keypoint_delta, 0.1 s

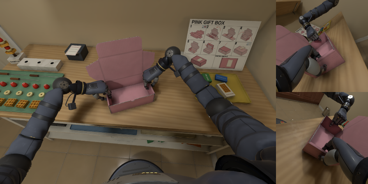R 65 551 436, -1 100 -1, -96 -2 -30, 0, tips 15 38 123, 16 56 124, 6 46 60, -10 43 56, -22 42 51. L -160 546 364, 29 95 13, -90 32 -30, 4, tips 17 -31 122, 17 -53 125, 6 -47 62, -10 -43 56, -22 -41 51. Base. Head -8 54. Camera 602, 0 81 59, 100 0 0

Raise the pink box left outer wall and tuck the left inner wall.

R502520503508500495499500492t503525489i505476488m500500503r500500500l500500500 L500529505497500492489505490t501479493i506527486m500502501r500500500l501500500
